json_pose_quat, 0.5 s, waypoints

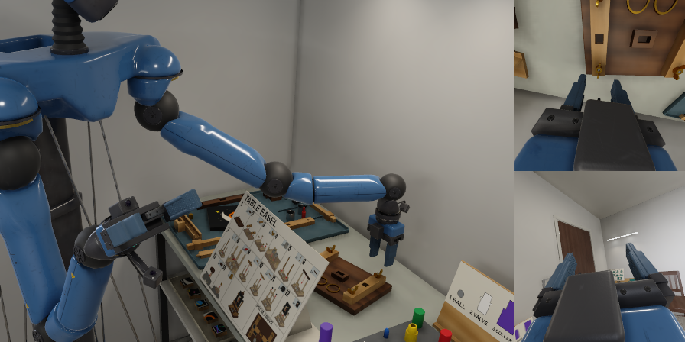R 528 -278 581, 80 -11 59, -14 -99 0, 94. L 626 536 111, 0 0 -100, -90 43 0, 48. Base. Camera 983 -799 943, -47 79 -40, 85 52 3
{"right": {"position": [0.528, -0.278, 0.581], "rotation": [0.064, 0.452, -0.032, 0.889], "gripper": 0.094}, "left": {"position": [0.626, 0.536, 0.111], "rotation": [0.000, 0.534, -0.846, -0.002], "gripper": 0.048}, "base": [0.000, 0.000, 0.000]}

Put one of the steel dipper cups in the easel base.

{"left": {"position": [0.604, 0.605, 0.197], "rotation": [-0.001, 0.588, -0.809, -0.023]}}
